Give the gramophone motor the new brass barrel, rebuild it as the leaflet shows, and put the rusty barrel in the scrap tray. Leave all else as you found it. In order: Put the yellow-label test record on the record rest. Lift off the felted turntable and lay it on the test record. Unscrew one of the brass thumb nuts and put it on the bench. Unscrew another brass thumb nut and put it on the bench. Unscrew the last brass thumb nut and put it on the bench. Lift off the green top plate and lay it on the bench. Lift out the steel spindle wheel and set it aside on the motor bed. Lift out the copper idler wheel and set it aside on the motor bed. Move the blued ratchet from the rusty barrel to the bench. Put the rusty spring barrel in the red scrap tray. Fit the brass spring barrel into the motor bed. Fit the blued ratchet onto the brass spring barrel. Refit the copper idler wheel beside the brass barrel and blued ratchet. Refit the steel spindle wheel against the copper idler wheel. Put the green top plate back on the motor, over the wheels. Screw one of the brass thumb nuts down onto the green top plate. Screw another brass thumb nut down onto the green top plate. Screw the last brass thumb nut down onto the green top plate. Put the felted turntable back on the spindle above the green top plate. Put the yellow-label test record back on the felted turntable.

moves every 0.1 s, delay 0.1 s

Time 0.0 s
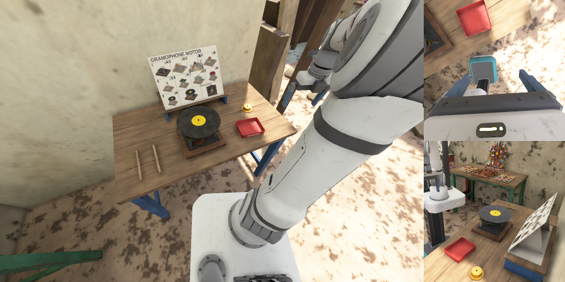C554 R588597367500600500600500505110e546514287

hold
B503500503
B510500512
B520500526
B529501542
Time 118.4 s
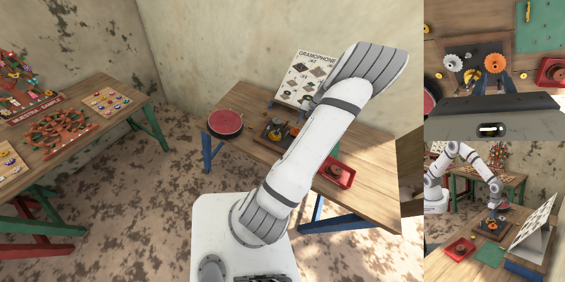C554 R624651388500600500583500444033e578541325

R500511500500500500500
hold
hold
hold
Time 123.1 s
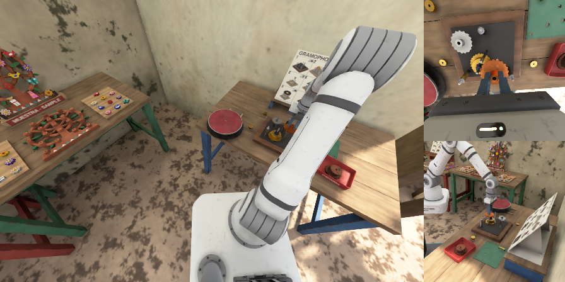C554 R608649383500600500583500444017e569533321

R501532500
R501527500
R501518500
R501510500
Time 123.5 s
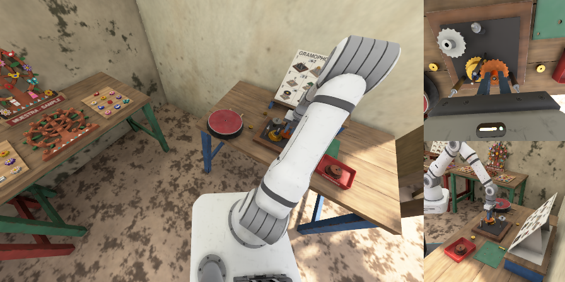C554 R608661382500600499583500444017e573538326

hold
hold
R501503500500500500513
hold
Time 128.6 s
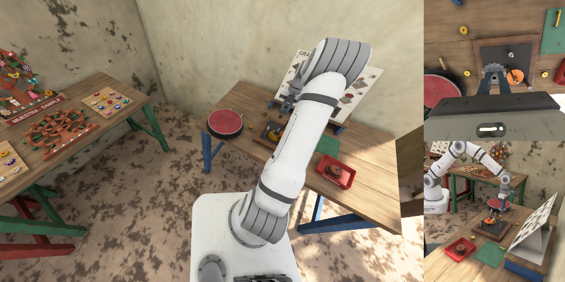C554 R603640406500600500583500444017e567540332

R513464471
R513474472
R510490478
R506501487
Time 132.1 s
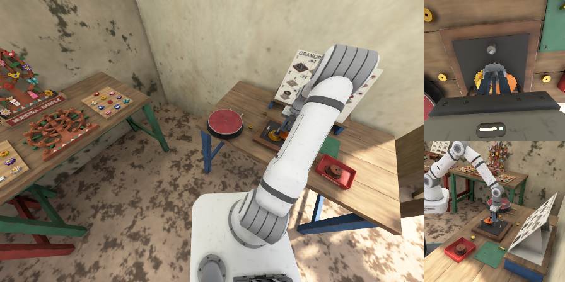C554 R609663394500600500583500444019e574544333

hold
R500498500
R500490500
R500480500
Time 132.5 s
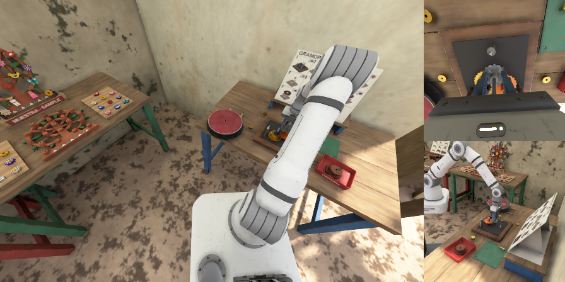C554 R609663394500600500583500444030e574544333

R499468499
R500460499
R503459500
R508466500500500500496
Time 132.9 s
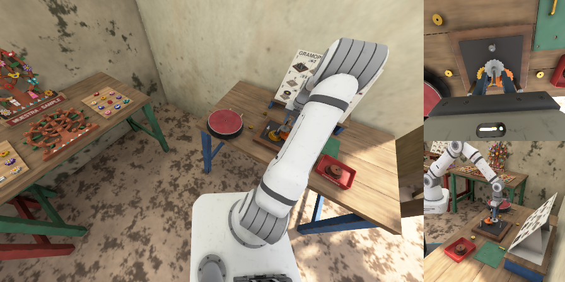C554 R609651394500600500583500444030e571539328

R520484501
R531503501
R541520502
R545527502
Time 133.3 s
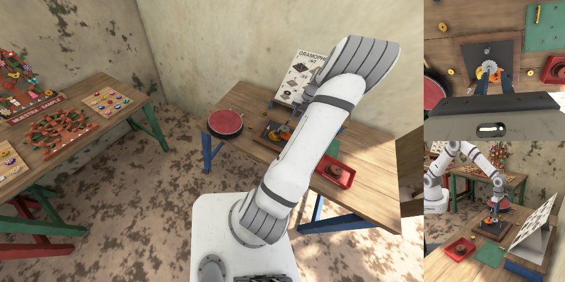C554 R615643394500600500583500444026e573538326

R547529502
R547529502
R547530502
R547530502
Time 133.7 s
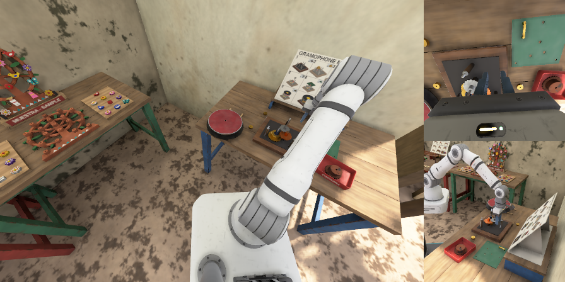C554 R633653395500600500583500444026e586551331

R548530502
R547530502
R542531501
R533530501
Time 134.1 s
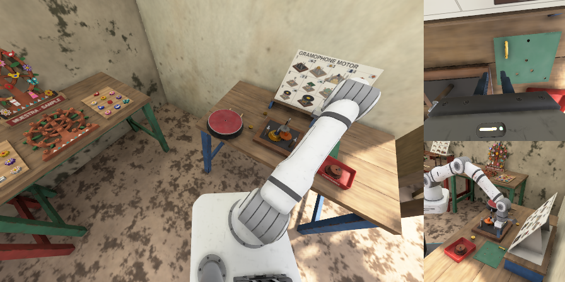C554 R655667396500600500583500444026e598568335

R519519501
R507507501
hold
hold
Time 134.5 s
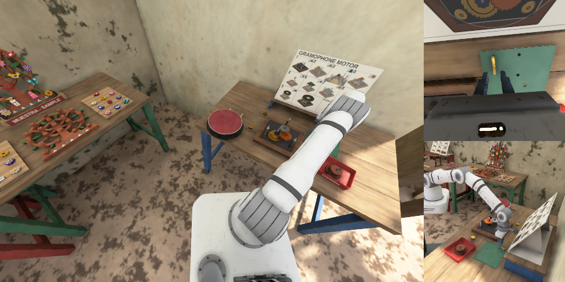C554 R664676397500600500583500444026e604580336

R501511500
R500521499
R500523499
R500517500
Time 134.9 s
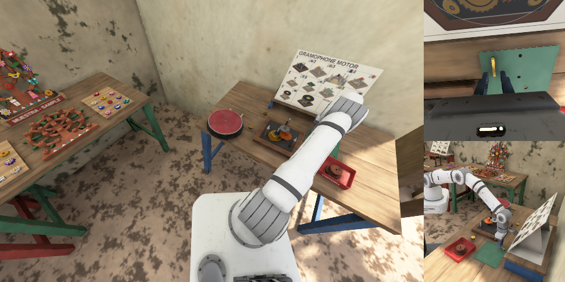C554 R665680397500600500583500444026e605582337

R500509500
hold
hold
R500499499500500500474
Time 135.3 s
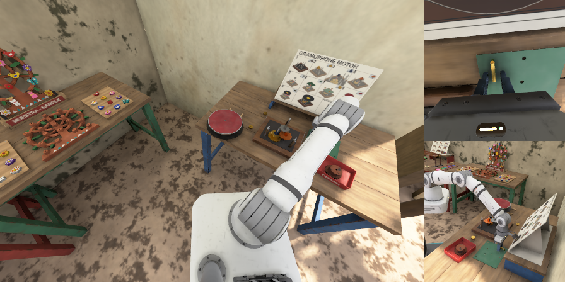C554 R665685397500600500583500444026e605585337

R500500500
hold
R500500500
hold
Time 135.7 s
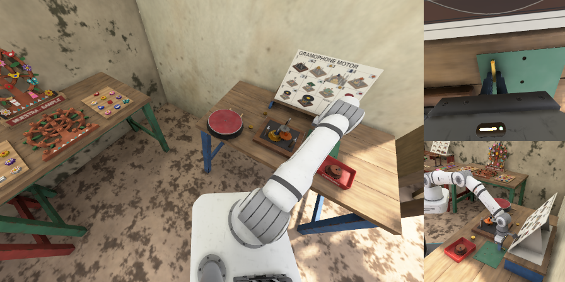C554 R665685397500600500583500444008e605585338

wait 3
R500491499
R500481499
R500466500
R500456500
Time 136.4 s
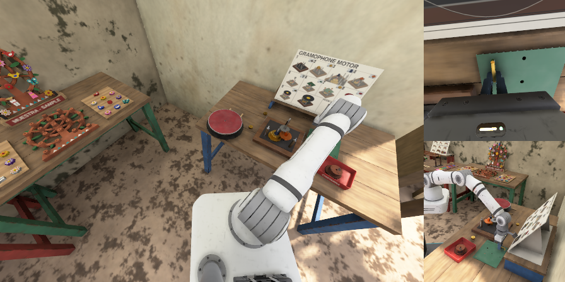C554 R664682396500600501583501444008e605583337

R500452500
R499453499
R497456500
R493458501
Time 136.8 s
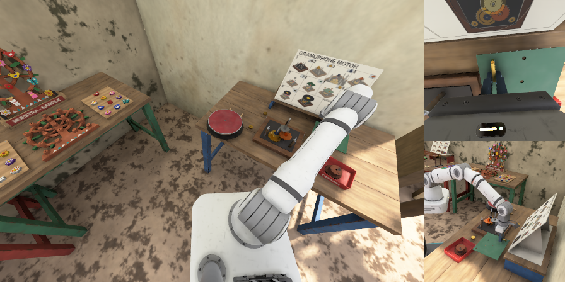C554 R664664396500600501583500444008e602573334

R484464503
R475470504
R465477506
R457482507
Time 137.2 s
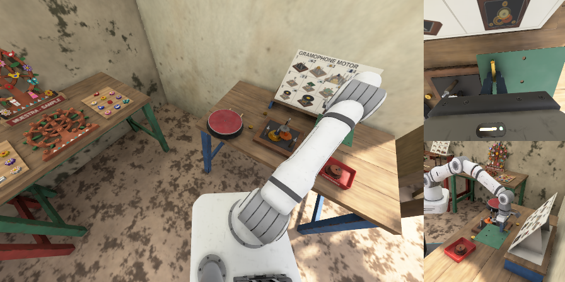C554 R658649398500600501583500444008e597563333

R451486508
R448488508
R448489509
R448489509
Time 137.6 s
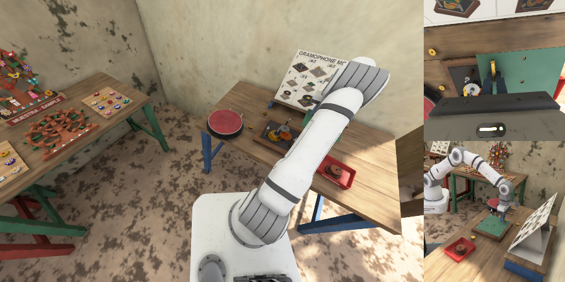C554 R639644401500600501583500444008e586551332

R448489508
R447489508
R447489508
R450491509
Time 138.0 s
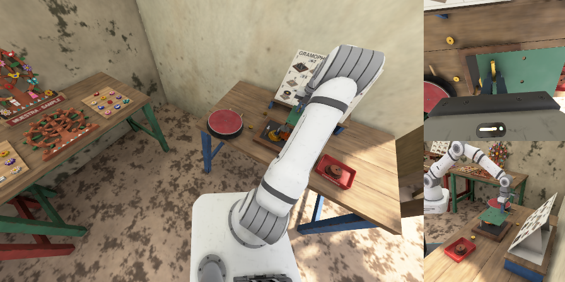C554 R617640404500600501583500444008e574543331

R459500507
R470508505
R485508502
hold
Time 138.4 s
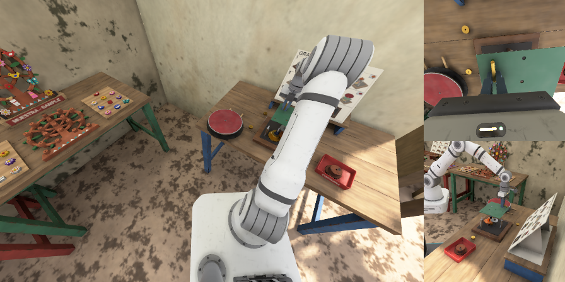C554 R600640407500600501583500444008e565539331

R500499499
hold
hold
R500502500499500499500
R500505499
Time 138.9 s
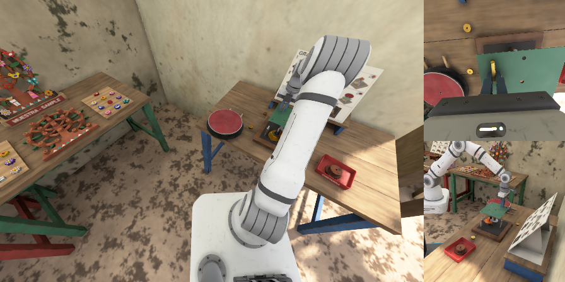C554 R599641407500600501583501444008e565539332

R500509499
R500510500
R500509500
R500506499
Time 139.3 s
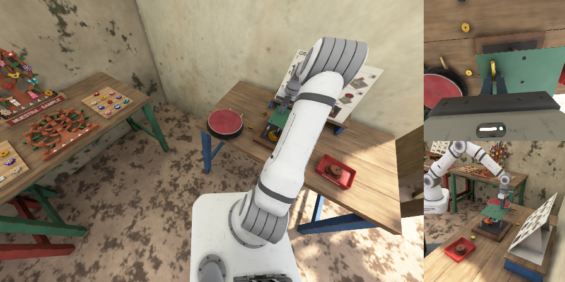C554 R599645408500600501583500444008e565541333

R500502499
hold
hold
R500505499
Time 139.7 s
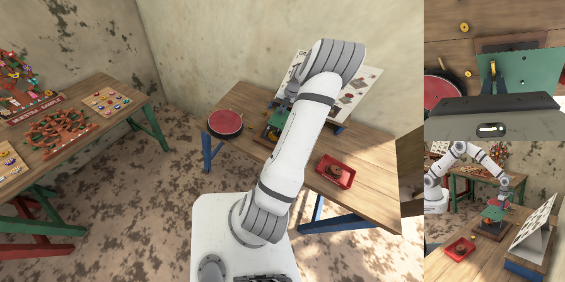C554 R599647408500600501583500444008e566541334

R500512499
R500517499
R500517500
R500516499
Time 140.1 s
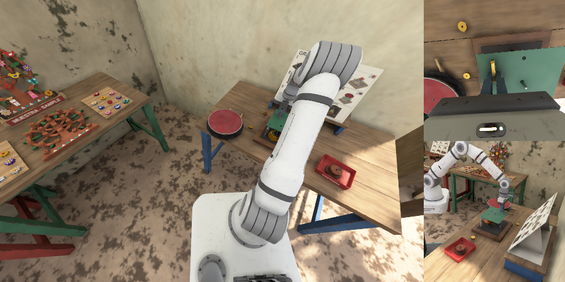C554 R599652407500600501583500444008e566543335

R500513499
R500508499
R500505499
hold
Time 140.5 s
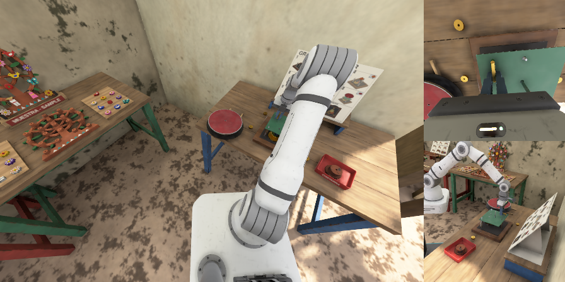C554 R599658407500600500583500444008e567545337

hold
R500499500500500500500
hold
R500501500500500500514
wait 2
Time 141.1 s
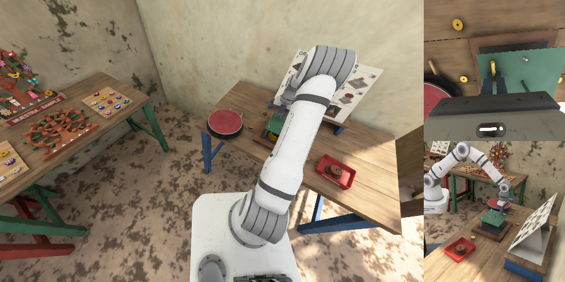C554 R599658407500600500583500444008e567546338

hold
R500499500
R500491500
R500480499
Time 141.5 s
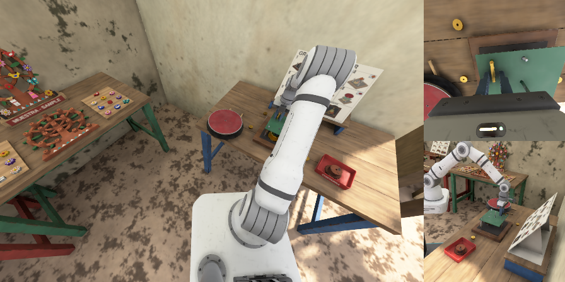C554 R599658407500600500583499444022e567546338

R501469497
R503464494500500500520
R511471485
R518483473500499500500
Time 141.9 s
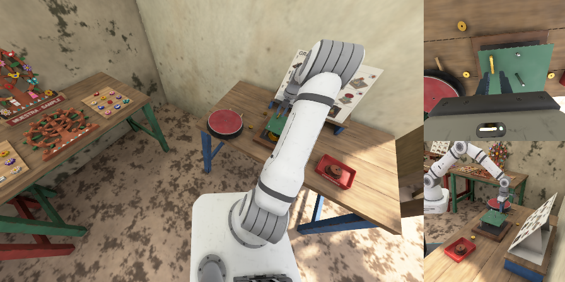C554 R599649407501600500583499444022e566541333

R526495462
R529501456500498501500
R531505453
R532505453500498500500
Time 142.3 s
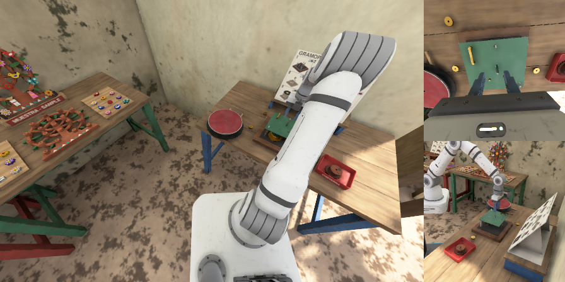C554 R607643395500600500584500445042e569535324

R531505453
R531505454
R531505454500499500500
R531506454500498500500
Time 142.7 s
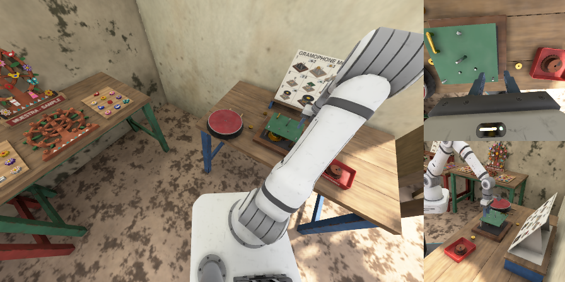C554 R620645376500600500585500447042e574532315

R528510458
R524517464499499499500
R516531477499499499500
R508543488
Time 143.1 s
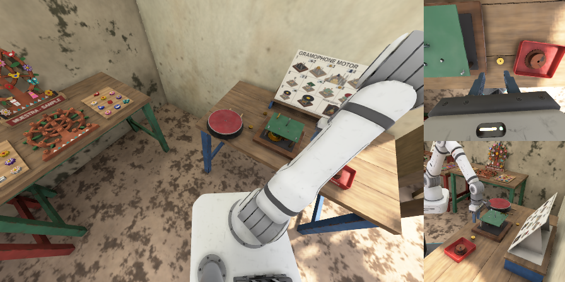C554 R633649358500600501586501449042e581531309

R503552496
R501553499
R500544500500500500500
R500531500
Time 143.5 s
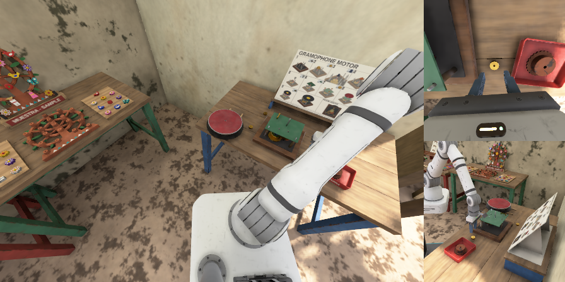C554 R636670353500600500586500450042e590540314

R500516500
hold
hold
hold
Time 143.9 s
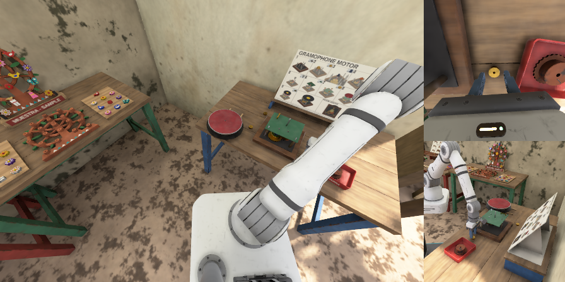C554 R636678353500600500586500450042e593545317

R500509500
R500518500
R500518500
R501511501500500500460
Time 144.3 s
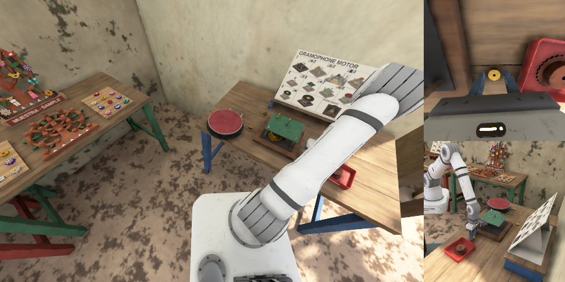C554 R636683353500600500586500450042e595547318

R500505500500500500460
R500502500500500500460
R500500500500500500463
hold
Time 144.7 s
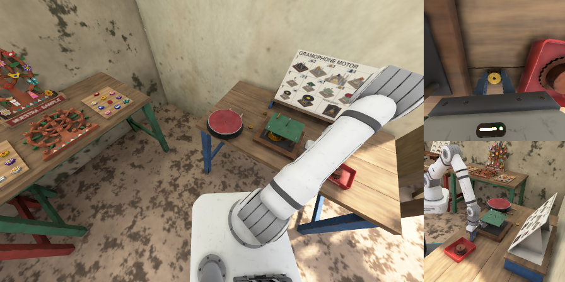C554 R636685353500600500586500450027e596549319

hold
R500497500500499500500
R499486501500496500500
R497475502500490500500
R492470505500475500500
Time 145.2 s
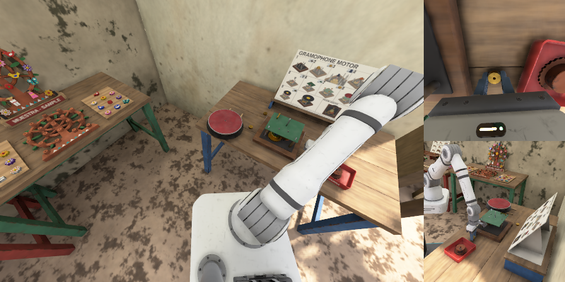C554 R636683353500600500588500452026e595548319

R488472508500459500500
R486474510500450500500
R485475510500447500500
R484475510500446501500
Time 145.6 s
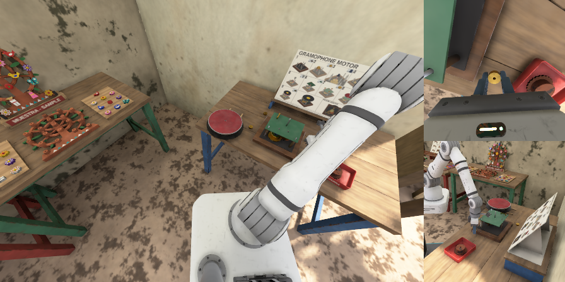C554 R632671356500600500600500500026e588541316

R485476511500445501500
R485476511500445501500
R485476510501446500500
R484475510501446500500
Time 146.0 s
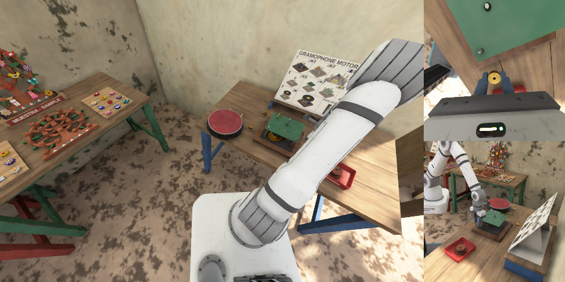C554 R626663360500600500577500564026e581535315

R484475510500446500500
R485475511500446500500
R485476511500446501500
R486480510500448501500
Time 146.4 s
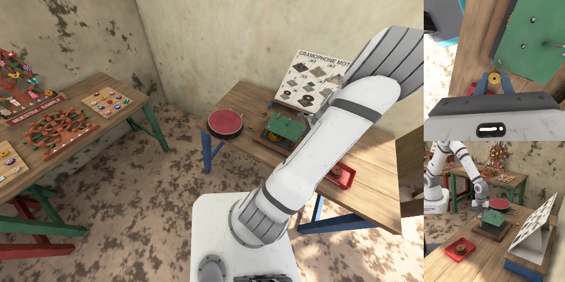C554 R619651365500600500501500600026e574530312

R487486509500453501500
R491504506500468500500
R496518504501483500500
R499518501
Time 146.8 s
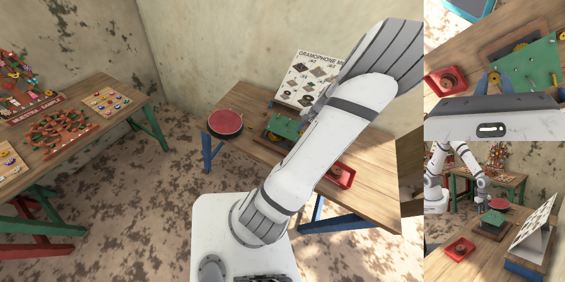C554 R614646368500600500441500581026e570528312

hold
R500500499500500500500
hold
hold
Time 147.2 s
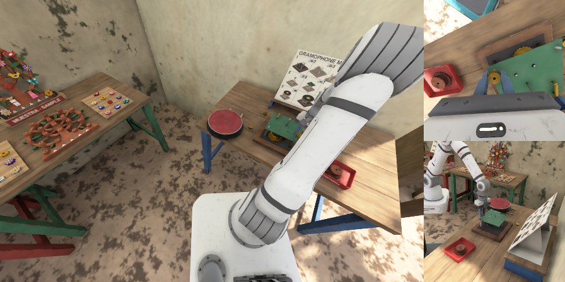C554 R614651369500600500437500578026e571530314

R500503500
R500507500
R500512500
R500513500
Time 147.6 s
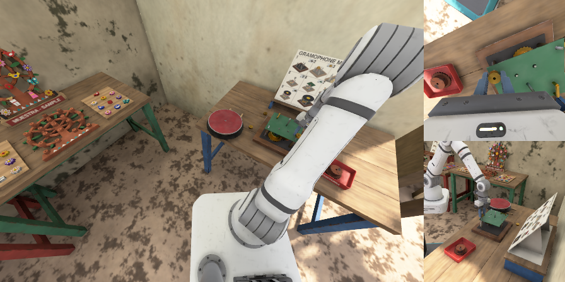C554 R614652369500600500437500577026e572530315

R500510499
R500506500
R500503500
hold
